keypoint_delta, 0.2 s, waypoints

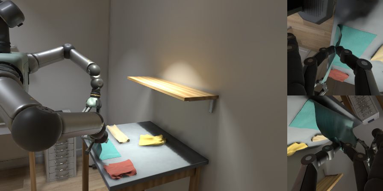R -190 448 938, -11 58 81, -95 -30 9, 0, tips 0 0 142, 23 77 145, 0 9 150, -23 77 145. L -279 442 1145, -6 95 -31, 82 22 53, 0, tips 0 10 146, 23 -83 144, 0 -6 148, -23 -85 143. Base. Camera 560, 2 22 98, 100 -7 0

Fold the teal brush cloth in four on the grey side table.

R507504505508506496501501500t500519488i500501500m500456468r500501500 L514508508496499497490495492t500472483i500495497m500542469r500496497 B500500500
